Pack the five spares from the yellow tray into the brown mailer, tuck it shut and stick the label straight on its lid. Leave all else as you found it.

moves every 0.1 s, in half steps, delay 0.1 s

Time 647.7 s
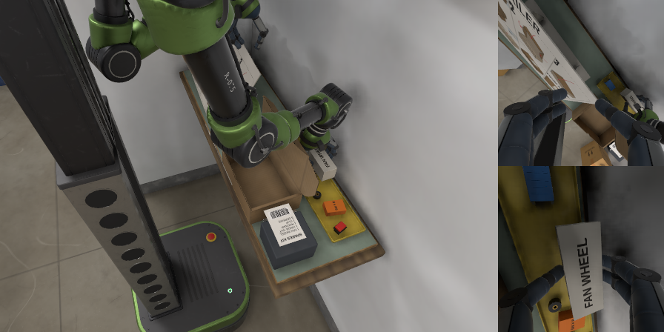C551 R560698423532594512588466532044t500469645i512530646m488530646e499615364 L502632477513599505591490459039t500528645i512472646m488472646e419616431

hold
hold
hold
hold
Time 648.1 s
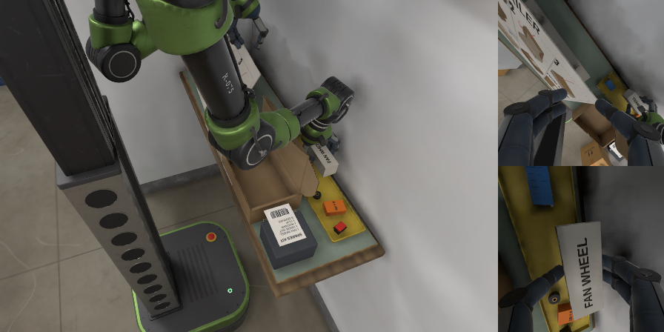C551 R560694423531594512588466532044t500469645i512530646m488530646e498616363 L502632477513599505591490459039t500528645i512472646m488472646e419616431

R496476500504496495500
R490448505508490490500
R482406508515482482500
R474370511521476478500
R468346511525472473500
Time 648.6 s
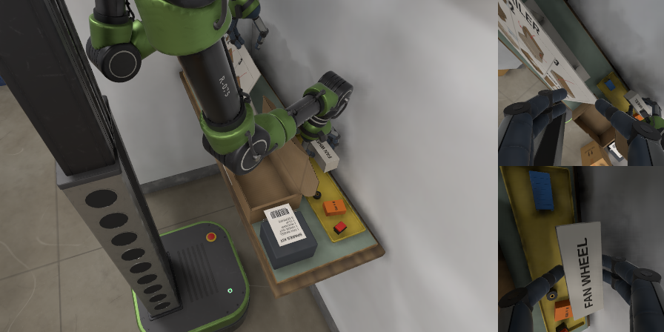C551 R559687424535592517585461535044t500469645i512530646m488530646e494617360 L502633477513599505591490459039t500528645i512472646m488472646e419616431

R461336511527468470500
R450336508528466468500
R438340506526464465500
R416352500522460466500
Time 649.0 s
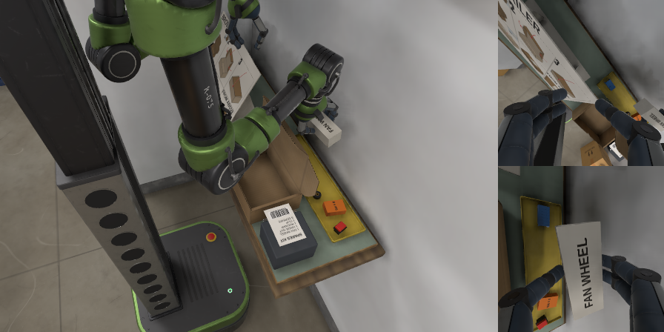C551 R553661426544581537571443541044t500469645i512530646m488530646e484619350 L502632477513599505591490459039t500528645i512472646m488472646e419616431

R396366492518458464500
R374388483511456466500
R359412475502456467500
R346446470493452467500
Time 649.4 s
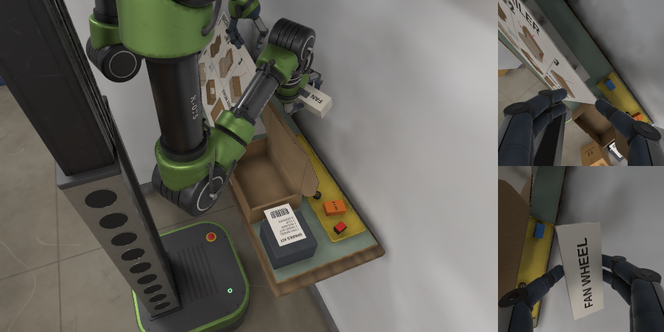C551 R538638426548567556547426548044t500469645i512530646m488530646e474619337 L502633477513599505591490459039t500528645i512472646m488472646e419616431

R340478464484448470500
R344516459478442474500
R357548455471438480500
R387588460465436486500
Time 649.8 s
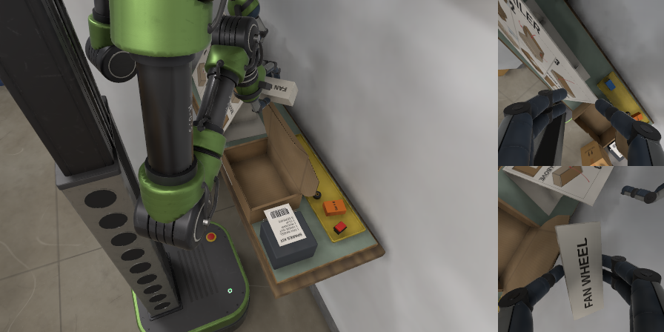C551 R512632421542563565518424563044t500469645i512530646m488530646e472615318 L502632477513599505591490459039t500528645i512472646m488472646e419616431

R424618470459438495500
R469644486459444501500
R506656500459452506500
R536662512460458508500
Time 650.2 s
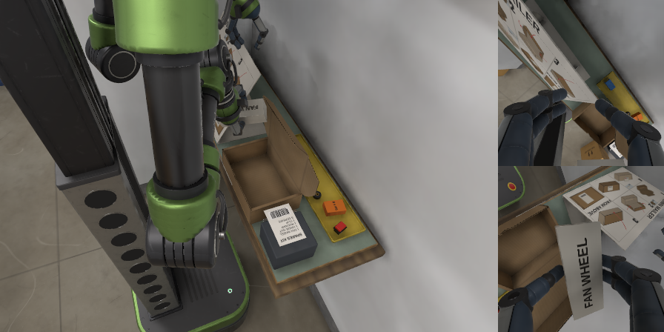C551 R497649415523575562488439578044t500469645i512530646m488530646e477613311 L502632476513599505591490459039t500528645i512472646m488472646e419616431

R551660518461464511500
R557660520465466512500
R553656518467468513500
R542642514474474511500
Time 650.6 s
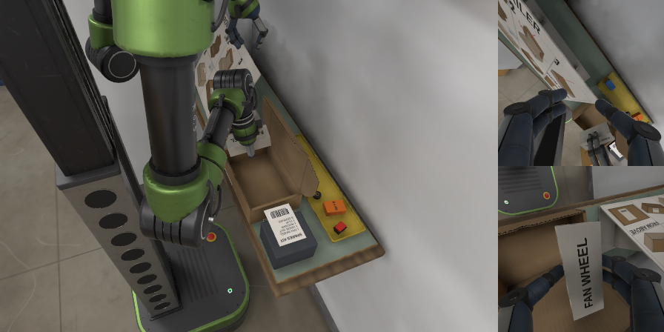C551 R503677418506588547472456585044t500469645i512530646m488530646e473617323 L502632477513599505591490459039t500528645i512472646m488472646e419616431

R529622513480482507500
R513594510488490504500
R505570508
R498544506
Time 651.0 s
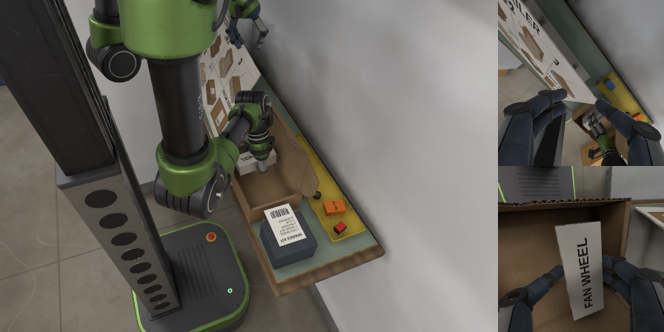C551 R509699420495593535464465587044t500469645i512530646m488530646e476619337 L502632477513599505591490459039t500528645i512472646m488472646e419616431

R499526504t500511498i500492499m500491499
R497512501t500504500i500497500m500497500
Rt500499500i500501500m500501500
Rt500498500i500502500m500502500
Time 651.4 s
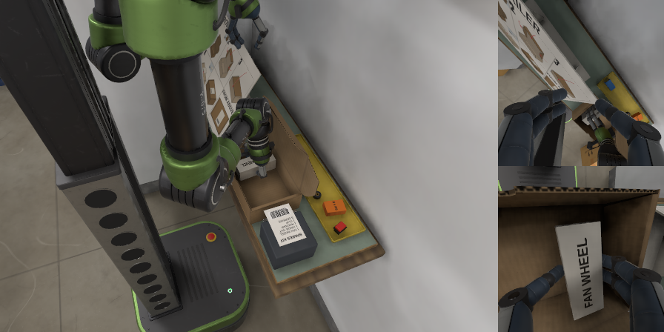C551 R509705421495594534463466587045t500469645i512530646m488531646e477619340 L502632477513599505591490459039t500528645i512472646m488472646e419616431

Rt500497500i500503500m500503500
Rt500496500i500504500m500504500
Rt500494500i500506500m500506500
Rt500495500i500506500
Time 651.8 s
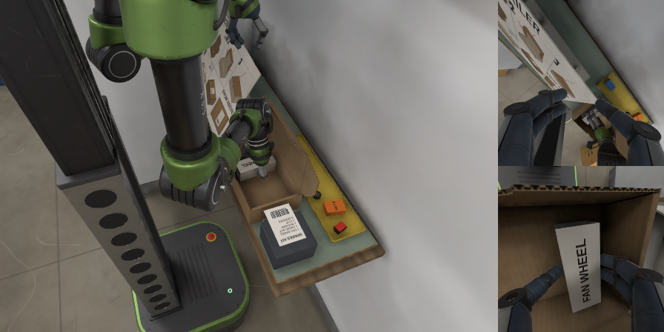C551 R509705421495594534463466587051t500465645i512533646m488534646e477619341 L502632477513599505591490459039t500528645i512472646m488472646e419616431

Ri500504500
Rt500498500
hold
hold
R500486496
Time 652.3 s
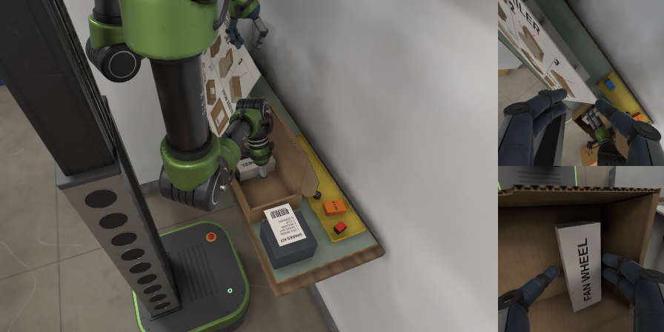C551 R509705421495594534463466587061t500460645i512538646m488538646e477619340 L502632477513599505591490459039t500528645i512472646m488472646e419616431

R499470491t500504500i500496500m500496500
R506448474501500498500t500512500i500489500m500489500
R513434451499500497500t500504500i500497500m500497500
R526432416498500495500t500502500i500498500m500498500
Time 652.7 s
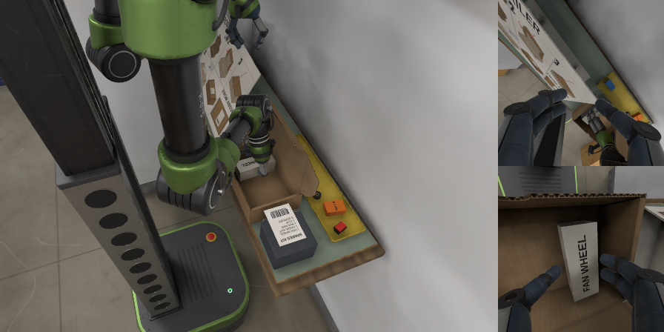C551 R510700419496594535463466587049t500467645i512533647m488533647e476619338 L502632477513599505591490459039t500528645i512472646m488472646e419616431

R539436384497502492500t500501500i500499500m500499500
R549446358495502492500t500507499i500494499m500494499
R557452348493502491500t500503500i500497500m500497500
R563462344491502495500i500499500m500499500
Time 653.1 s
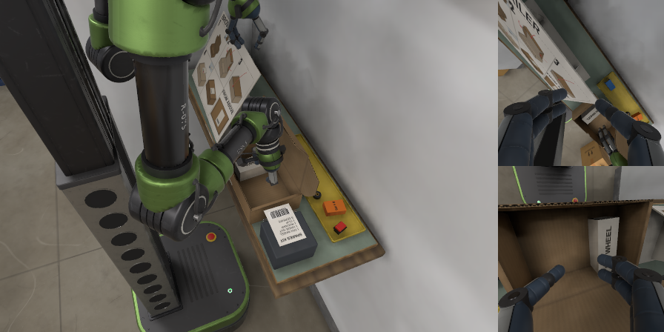C551 R517690400499594533462469587042t500470645i512530646m488530646e469617326 L502632477513599505591490459039t500528645i512472646m488472646e419616431

R571470345490504498500t500506499i500495500m500495500
R579480346488504504500t500501500i500497500m500498500
R588488352486502508500t500504499i500496499m500497499
R601498361484498509500t500498501i500500501m500500501
